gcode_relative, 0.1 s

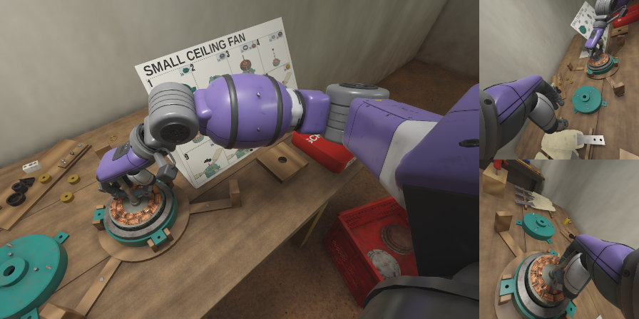R 480 -48 90, 4 6 -100, 61 79 7, 1, tips 18 36 108, 18 58 110, 6 45 63, -10 43 56. L 462 327 264, 0 0 -100, -70 71 0, 28, tips 15 -25 124, 23 -68 126, 6 -68 125, -10 -40 66. Base. Head -40 49. Camera 153 -50 487, 50 -42 -76, -65 -76 0

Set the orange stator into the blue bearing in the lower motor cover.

T1 G91 G1 X0.0 Y0.3 Z-3.2 A0.0 B0.0 C0.0 S0.4
T2 G91 G1 X0.0 Y0.0 Z0.0 A0.0 B0.0 C0.0 S29.0
